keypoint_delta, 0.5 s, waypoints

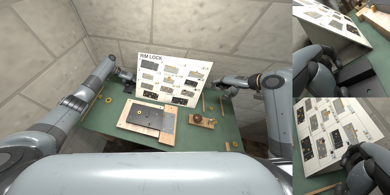R 389 422 306, -1 100 1, -51 -1 86, 23, tips 17 19 108, 26 73 108, 6 44 75, -13 40 67. L -112 586 494, 23 97 -6, -97 24 6, 25, tips 17 -18 108, 27 -75 109, 6 -44 75, -13 -40 66. Base. Camera 1453, 0 84 55, 100 0 0

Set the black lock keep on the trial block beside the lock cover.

R499500500498501504503501496t500499500i500499500m500500500r500500500 L500500500508499499492502500t500494500i500504500m500500500r500500500 B500500500
